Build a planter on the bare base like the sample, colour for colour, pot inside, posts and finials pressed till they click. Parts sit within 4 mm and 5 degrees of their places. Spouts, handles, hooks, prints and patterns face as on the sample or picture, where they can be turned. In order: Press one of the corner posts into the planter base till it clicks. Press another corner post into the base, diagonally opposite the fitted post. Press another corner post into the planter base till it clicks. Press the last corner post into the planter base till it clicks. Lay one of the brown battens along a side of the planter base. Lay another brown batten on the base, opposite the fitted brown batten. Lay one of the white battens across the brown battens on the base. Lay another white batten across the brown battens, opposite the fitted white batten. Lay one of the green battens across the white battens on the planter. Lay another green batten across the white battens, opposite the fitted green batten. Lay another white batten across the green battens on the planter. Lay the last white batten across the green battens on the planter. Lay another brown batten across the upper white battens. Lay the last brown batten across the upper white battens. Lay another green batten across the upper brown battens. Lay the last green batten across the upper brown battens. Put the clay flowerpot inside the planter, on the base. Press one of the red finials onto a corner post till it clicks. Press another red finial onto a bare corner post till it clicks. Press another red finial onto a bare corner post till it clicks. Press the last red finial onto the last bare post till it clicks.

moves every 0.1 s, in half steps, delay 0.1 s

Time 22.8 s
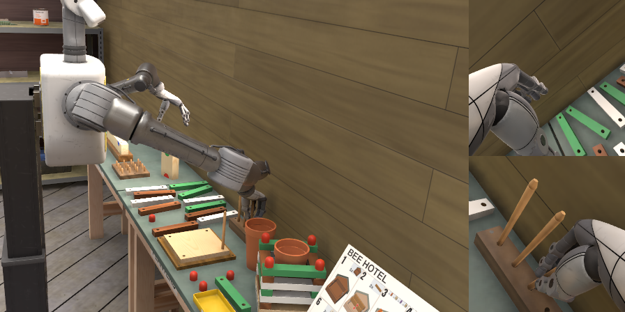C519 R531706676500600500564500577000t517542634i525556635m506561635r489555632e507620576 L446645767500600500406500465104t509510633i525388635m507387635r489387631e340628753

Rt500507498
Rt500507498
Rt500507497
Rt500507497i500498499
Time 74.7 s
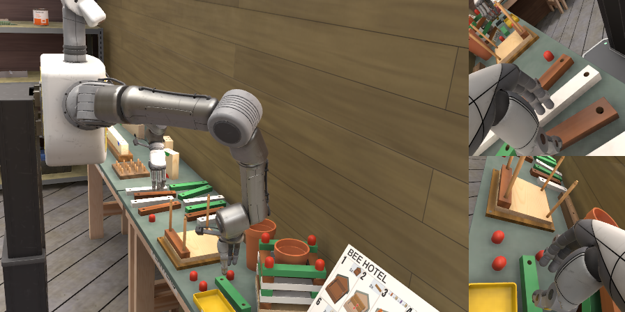C519 R509700583500600500508500600035t514525634i525576635m506576635r489577631e507571525 L431711756500600501467500594042t514478635i525421636m506420635r489420631e361604768

L525502407500478500500e506500501
L529510404500478500500
L528514406500478500500
L526514410501478498500
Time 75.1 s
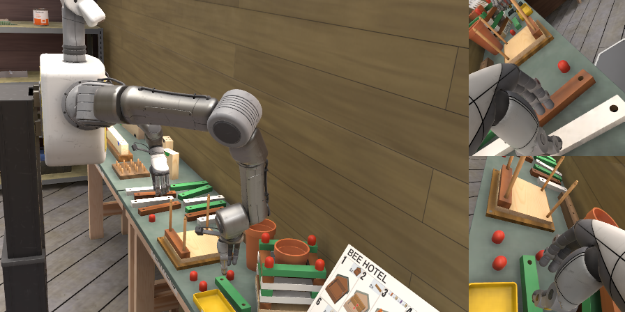C519 R509700583500600500508500600035t514525634i525576635m506576635r489577631e507571525 L436713738499600501453499588042t514478635i525421636m506420635r489420631e362605767

L517516430499484497500
L509520455499490497500
L502516480
L501506494
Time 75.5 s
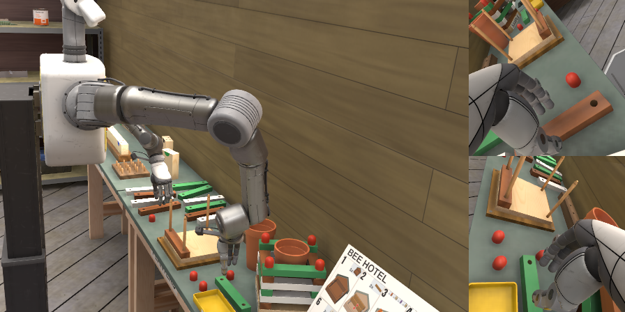C519 R509700582500600500508500600035t514525634i525576635m506576635r489577631e507571525 L439716727500600501445499584042t514478635i525421636m506420635r489420631e362610766

L500500500
hold
L498502499
L498514499
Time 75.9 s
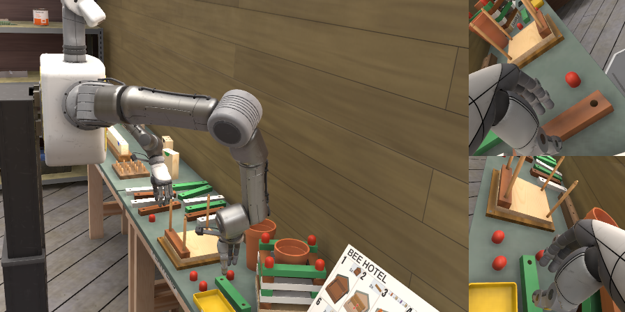C519 R509700583500600500508500600035t514525634i525576635m506576635r489577631e507571525 L439717728500600501445499584042t514478635i525421636m506420635r489420631e362610766

L498530499
L498534499
L498530499
L498520499500498500500
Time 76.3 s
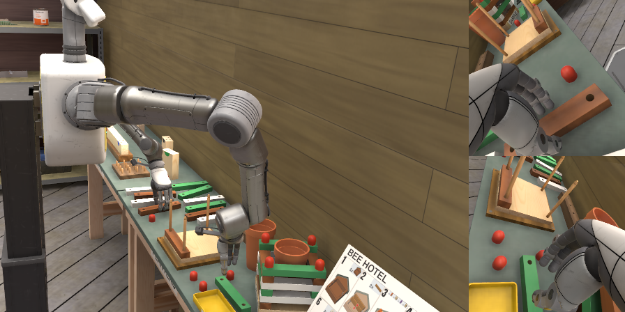C519 R509700583500600500508500600035t514525634i525576635m506576635r489577631e507571525 L439723728500600500445500584042t514478635i525421636m506420635r489420631e364615765

L498510499
L498502499500500500500
hold
hold
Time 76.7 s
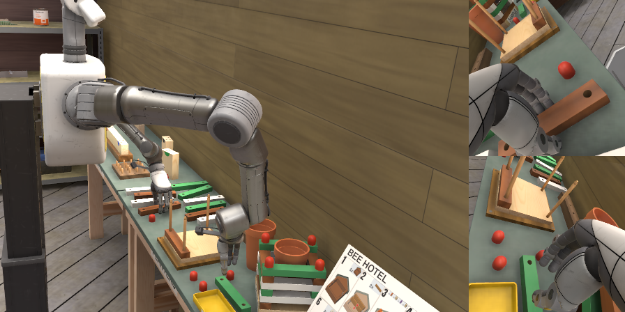C519 R509700582500600500508500600035t514525634i525576635m506576635r489577631e507571525 L439725728500600500445500584042t514478635i525421636m506420635r489420631e364616764

Lt501496500i500503500m500502500r500502500
Lt501493500i500506500m500505500r500505500
Li500506500
Lt501494500i500506500m500505500r500505500
Lt501495500i500506500m500505500r500505500
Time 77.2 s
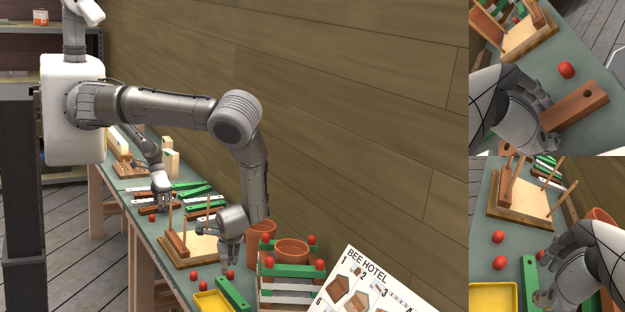C519 R509700583500600500508500600035t514525634i525576635m506576635r489577631e507571525 L439725728500600500445500584031t515472635i525426636m506425635r489425631e364616764

Lt500500499i500501499m500505500r500505500
Lt501494499i499504499m500501500r500503500
Lt502484496i499507498m500501499r500501500
Lt503476493i499511497m500503498r500502499
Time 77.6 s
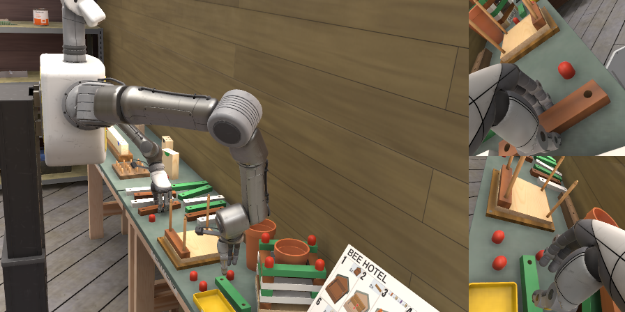C519 R509700582500600500508500600035t514525634i525576635m506576635r489577631e507571525 L439725728500600500445500584029t515473635i525428635m506428636r489428632e364616764

Lt503475493i499512497m500505498r500503499
Lt502477493i499513496m500506498
Lt502478493
Lt502478493i498514496
Lt502477493
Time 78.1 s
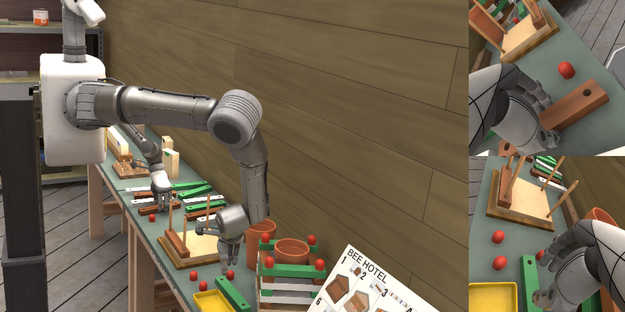C519 R509700583500600500508500600035t514525634i525576635m506576635r489577631e507571525 L439725728500600500445500584027t515471634i525428635m507427635r489428631e364616764

Lt502477493
L498494499t502477493
L501470498500502500500t502478493
L511444497500506500500t502478493
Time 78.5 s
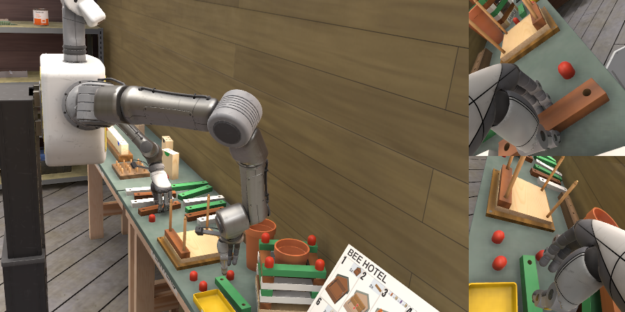C519 R509700583500600500508500600035t514525634i525576635m506576635r489577631e507571525 L439724728500600500445500584027t515471634i525428635m507427635r488428631e363615765

L540436490500518500500t502478493
L567442482500532500500t502478493
L585448478500540500500t502478493
L588450475500542500500t502478493
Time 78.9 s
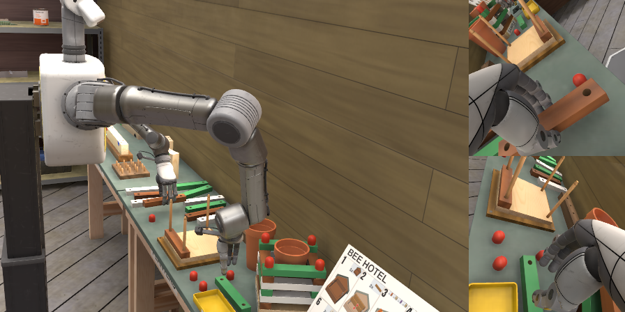C519 R509700582500600500508500600035t514525634i525576635m506576635r489577631e507571525 L448712725500600500459500591027t515471634i525428635m507427635r488428631e373613766

L588452475500540500500t502478493
L586452476500540500500t502478493e603508490
L582452474500542500500t501478493
L577450471500542500500t501478493
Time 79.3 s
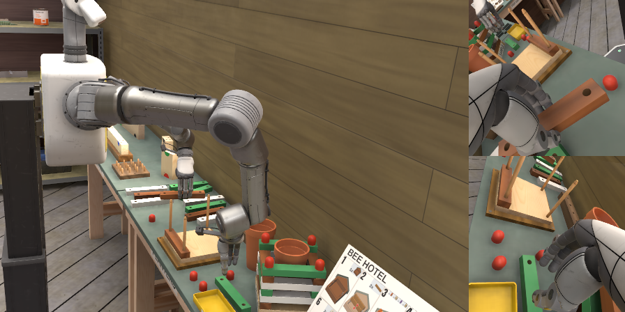C519 R509700583500600500508500600035t514525634i525576635m506576635r489577631e507571525 L467703721500600500487500599027t515471634i525428635m507427635r488428631e393614765

L572452464500540500500t501478493
L565452460502540501500t501478493
L559454454502540501500t501478493i499513496
L554452447500540500500t501478493
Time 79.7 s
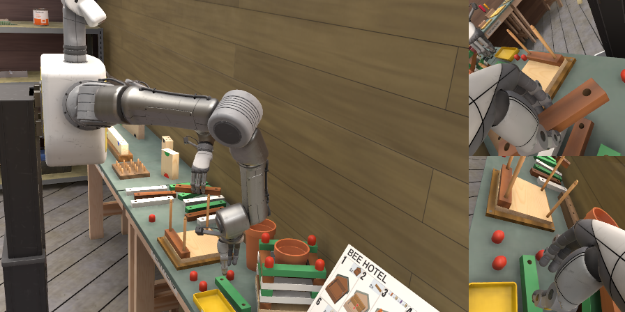C519 R509700582500600500508500600035t514525634i525576635m506576635r489577631e507571525 L481693714500600500516499599027t515471634i525428635m507427635r488428631e412615759

L546454441500540500500t501478493
L539452437500542500500t501478494i499513497
L533454431500542500500t501478494r500504499e583484456
L527454426500540500500t501478494
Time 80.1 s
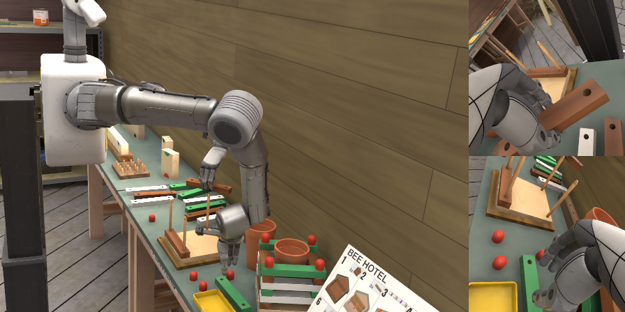C519 R509700582500600500508500600035t514525634i525576635m506576635r489577631e507571524 L491684702500600500544500590027t515471634i525428636m507427635r488428631e428613751

L520454420502540501500t501478493
L513452416502540501500t501477493
L511452413500540500500t501477493
L509454412500540500500t501477493
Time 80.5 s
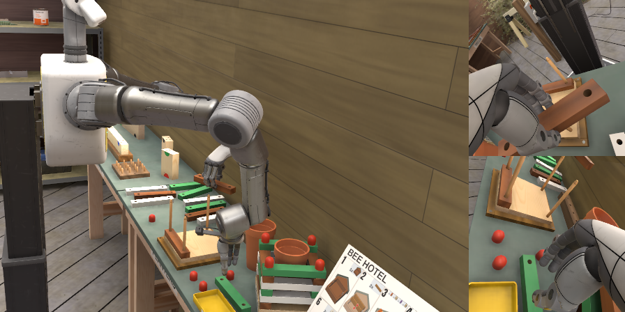C519 R509700582500600500508500600035t514525634i525576635m506576635r489577631e507571524 L495675685500600501568499573027t515471634i525428636m507427635r488428631e443610741

L508460413500540500500t501478493
L510472419500538500500t501478493e563486430
L508502431500532500500t501478493e553500431
L504534446500524500500t501478493e538516439
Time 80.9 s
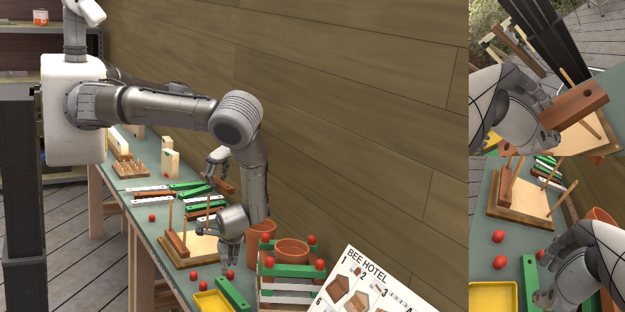C519 R509700582500600500508500600035t514525634i525576635m506576635r489577631e507571524 L498668668500600501586499552027t515471634i525428636m507427635r488428631e455608728

L500550470498514499500t501478493
L499546490498506499500t501478493
L496530500t501478493
Lt501478493
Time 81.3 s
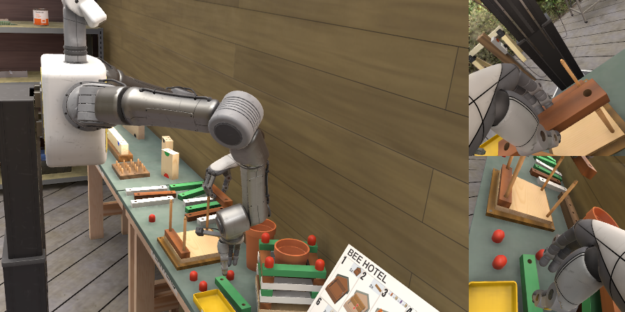C519 R509700582500600500508500600035t514525634i525576635m506576635r489577631e507571524 L499678662500600501590500544027t515471634i525428636m507427635r488428631e457613722

Lt501478493
Lt501478493
Lt501478493
Lt501478493
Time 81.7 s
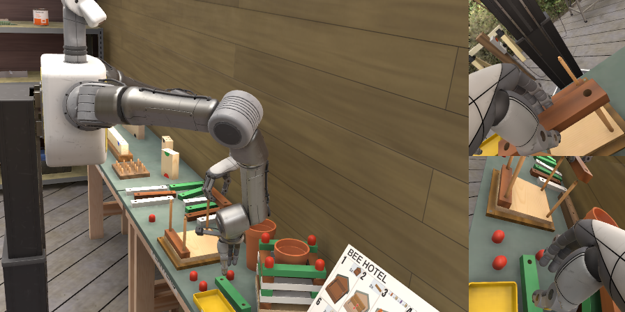C519 R509700582500600500508500600035t514525634i525576635m506576635r489577631e507571524 L498678662500600500590500544027t515471634i525428636m507427635r488428631e457613722

L496498503t501478493
L495498504t501478493
Lt501478493
Lt501478493
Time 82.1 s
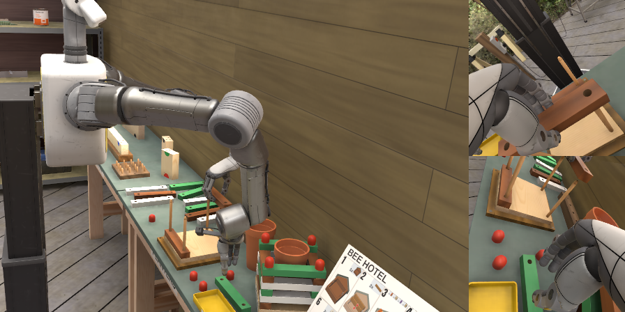C519 R509700582500600500508500600035t514525634i525576635m506576635r489577631e507571524 L498678662500600500590500544027t515471634i525428636m507427635r488428631e457613723

Lt501478493
Lt501478493
L497502501500502500500t501478493
L499510497500504500500t501478493
L499516497t501478493
L499516497t501478493
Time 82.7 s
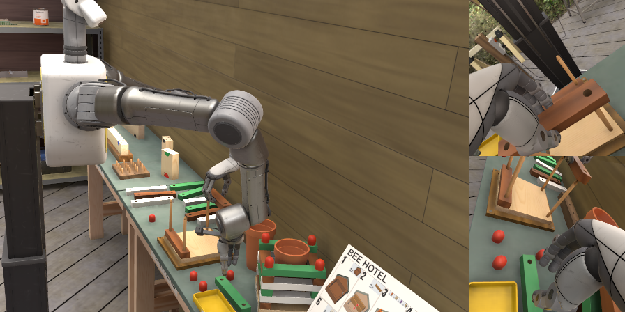C519 R509700582500600500508500600035t514525634i525576635m506576635r489577631e507571524 L499680662500600500591500542027t515471634i525428636m507427635r488428631e457614721

L497522501t501478493
L497534501t501478493
L496550503t501478494
L496562503t501478494r501505498
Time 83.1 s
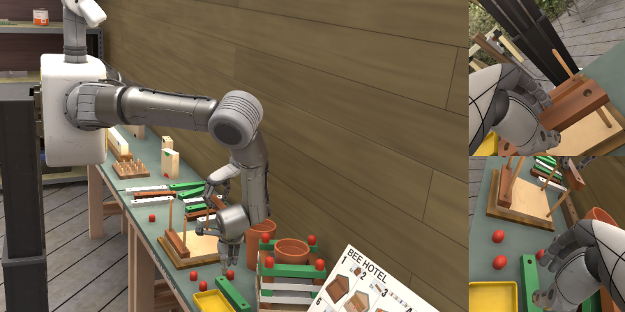C519 R509700582500600500508500600035t514525634i525576635m506576635r489577631e507571524 L499688662500600500591500542027t515471634i525428636m507427635r488428631e457618719

L497570501t501478494
L497574501t501478493
L497574501t501478493r500503499e500530466
L496574503t501478493
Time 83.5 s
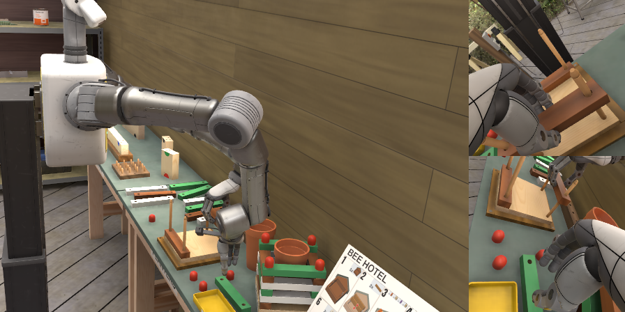C519 R509700582500600500508500600035t514525634i525576635m506576635r489577631e507571524 L499703662499600500591500542027t515471634i525428636m507428635r489428631e455625714

L497568501t501478493
L497560501t501478493
L497544501t501478493
L497524501t501478494
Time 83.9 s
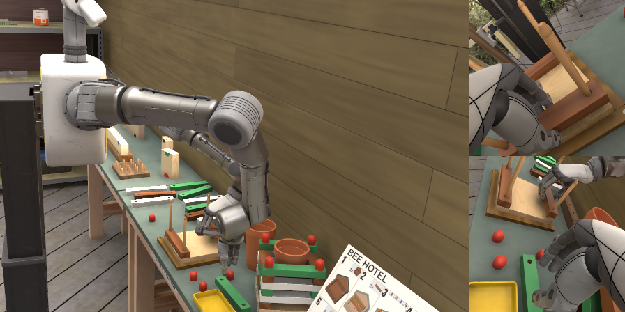C519 R509700582500600500508500600035t514525634i525576635m506576635r489577631e507571524 L499716662499600500591500542027t515471634i525428636m507428635r489428631e455630708

L496510503t500489497i499507498m500503499r500502499
Lt500501500i500501500m500501500r500501500
Li500499500m500499500r500499500
hold
Lt500500499i500499500m500499500r500498500
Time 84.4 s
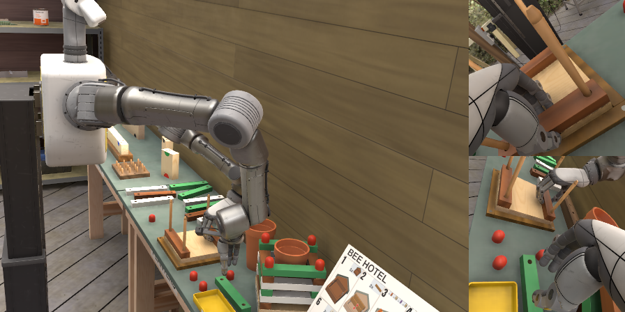C519 R509700582500600500508500600035t514525634i525576635m506576635r489577631e507571524 L499717662500600501591500542031t515473634i525426636m507426635r489426631e455631707

Lt500501500i500499500m500498500
Lt499505500i500495500m500495500r500495500
Lt499506500i500492499m500493500r500494500
Lt499504500i500495499m500496500r500496500
Lt500501500i500499500m500499500
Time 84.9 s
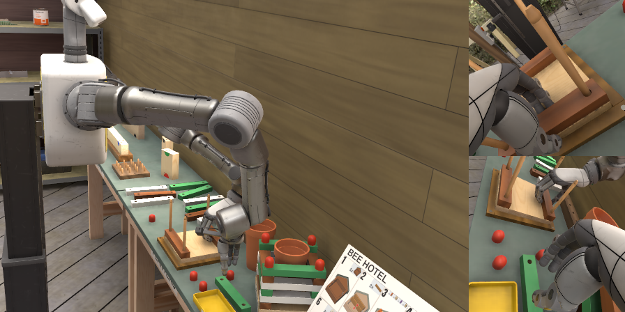C519 R509700582500600500508500600035t514525634i525576635m506576635r489577631e507571524 L499717662500600501591500542043t514478634i525419635m507420635r489421631e455631707

hold
hold
L497470501
L497436501
L497404501e510454540
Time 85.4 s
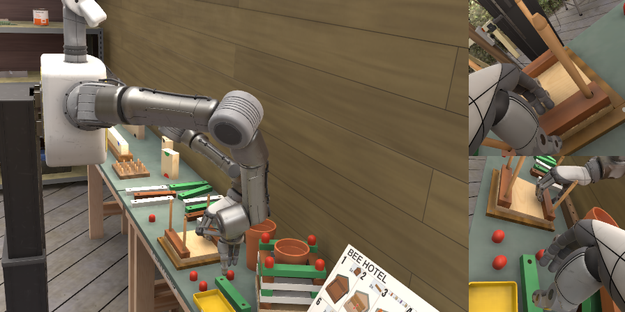C519 R509700582500600500508500600035t514525634i525576635m506576635r489577631e507571524 L499711662500600501591500542041t514478634i525421636m507420635r489421631e455629710

L497388501
L497380501
L496378503
L492378507499498502500
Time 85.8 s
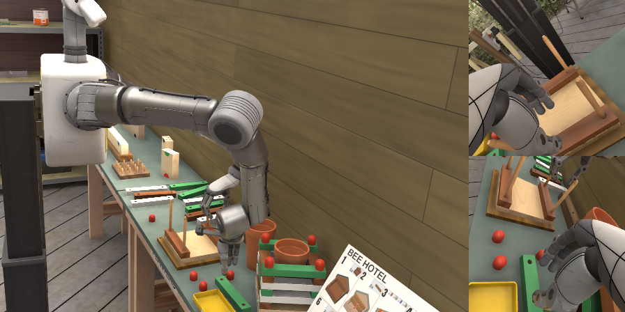C519 R509700582500600500508500600035t514525634i525576635m506576635r489577631e507571524 L499688662501600501591499542041t514478634i525421636m507420635r489420631e456618720

L484386517499492502500e500442543
L466418538499478502500
L446456562499466502500
L436498577499460502500
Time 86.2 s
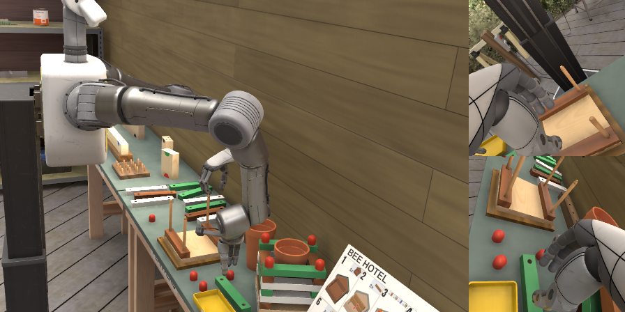C519 R509700582500600500508500600035t514525634i525576635m506576635r489577631e507571525 L493671668501600501584499554041t514478634i525421636m507420635r489421631e450610734

L432526579499458502500
L433542578499458502500
L433546578499458502500
L434546576500458500500e394508566
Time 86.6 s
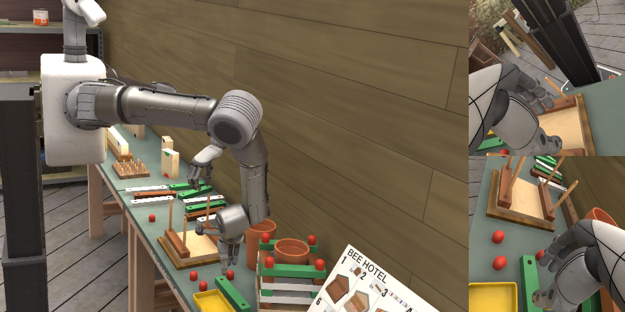C519 R509700582500600500508500600035t514525634i525576635m506576635r489577631e507571524 L479678684500600500565500576041t514478634i525421636m507420635r489421631e430613751

L432544575500458500500e395498559
L431544577500460500500
L431544577498460499500
L434546576498458499500
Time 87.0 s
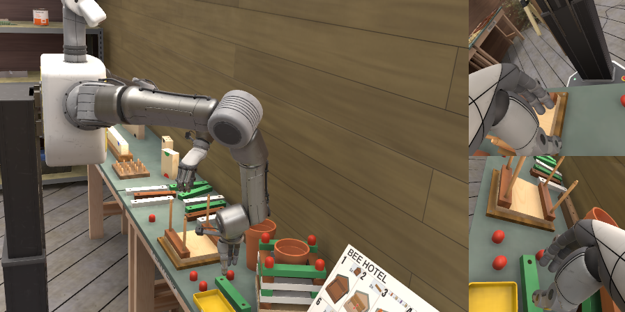C519 R509700582500600500508500600035t514525634i525576635m506576635r489577631e507571524 L466688700500600500540500592041t514478634i525421636m507420635r489421631e407612762

L434546576500458500500
L434544576500458500500
L432544575500458500500
L432544575500460500500
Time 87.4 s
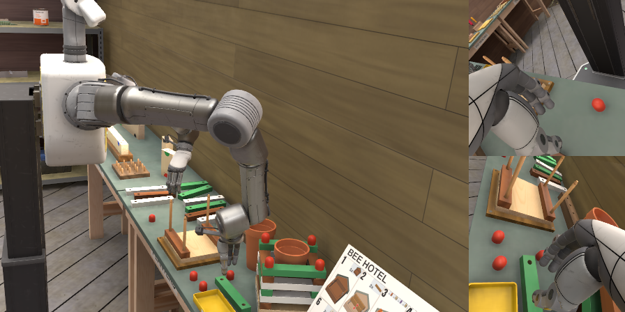C519 R509700582500600500508500600035t514525634i525576635m506576635r489577631e507571525 L453697715500600500510500599041t514478634i525421636m507420635r489421631e385610767

L435544574500460500500
L435544574500458500500
L433544573500458500500e433476502
L433544573503460499500e441476500
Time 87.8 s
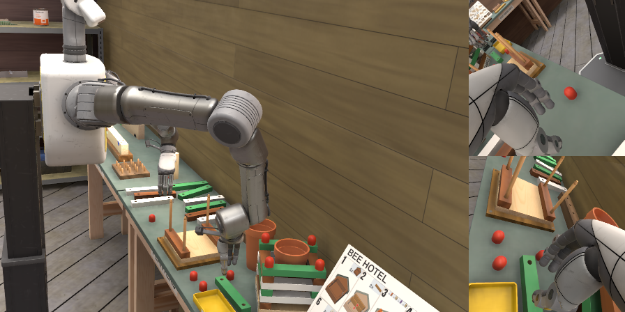C519 R509700583500600500508500600035t514525634i525576635m506576635r489577631e507571525 L440706731500600499481501598041t514478634i525421636m507420635r489421631e369605768

L437544570503462499500e449484497
L450542555500470500500
L468538535500480500500
L484522517500490500500
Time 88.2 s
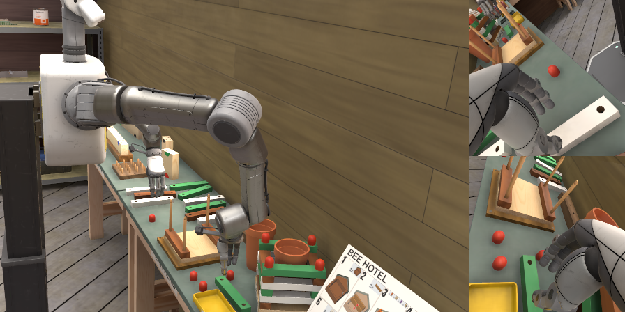C519 R509700583500600500508500600035t514525634i525576635m506576635r489577631e507571525 L429715742500600499460500592041t514478634i525421636m507420635r489421631e360604767

L495508504
hold
hold
hold
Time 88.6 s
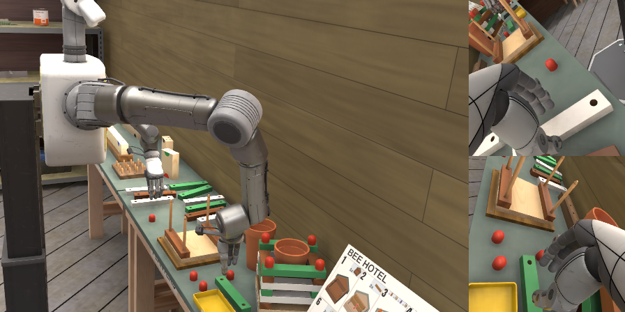C519 R509700583500600500508500600035t514525634i525576635m506576635r489577631e507571525 L429717743500600500458500591041t514478634i525421636m507420635r489421631e360605767

hold
L500498496
hold
L500498496
hold
